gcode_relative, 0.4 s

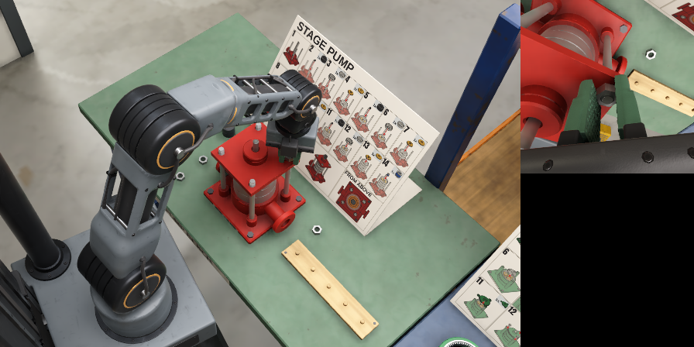R 458 108 198, 1 1 -100, 78 -63 0, 18. Base. Camera 45 -479 1254, 27 46 -85, 88 -48 2

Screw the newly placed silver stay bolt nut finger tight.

G91 G1 X0.4 Y-0.3 Z-0.4 A0.0 B0.0 C-19.5 S28.1
